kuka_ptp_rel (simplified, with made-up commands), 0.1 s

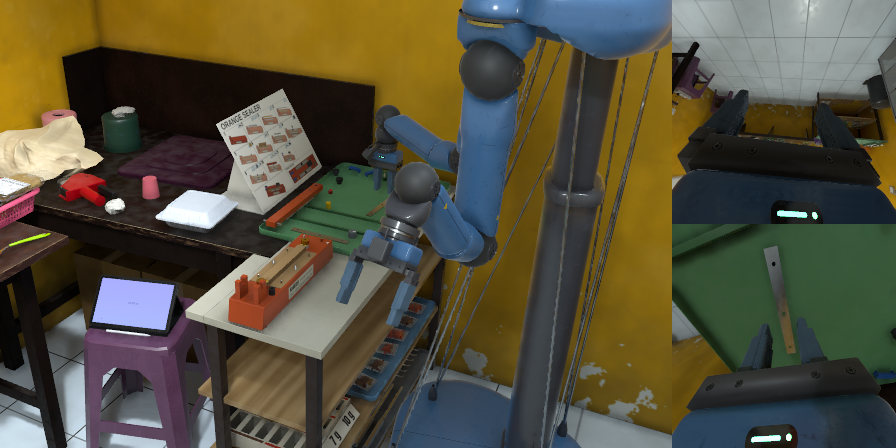R joints 37 3 99 0 -103 70, 380 -442 65, 0 0 -100, 96 -29 0, 36. L joints 66 -7 145 0 -104 0, 227 544 278, 23 52 -82, -91 41 0, 94. Torso joints 701. Base. Camera 44 1523 932, 21 -87 -45, -97 -25 2

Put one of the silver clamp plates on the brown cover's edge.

R: PTP_REL {A1 -0.02, A2 0.00, A3 -0.16, A4 -0.01, A5 0.17, A6 0.01}
